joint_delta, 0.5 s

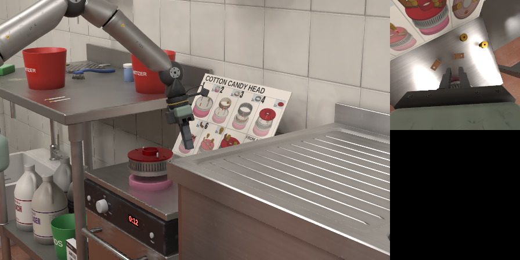R joints -1 56 -22 83 6 36 6, 650 -188 106, 9 -27 -96, -37 -91 22, 18. Torso joints 527. Base. Camera -477 -1713 661, 58 77 -26, 80 -60 -1

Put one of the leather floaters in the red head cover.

R521585504393492544496500 B500500500
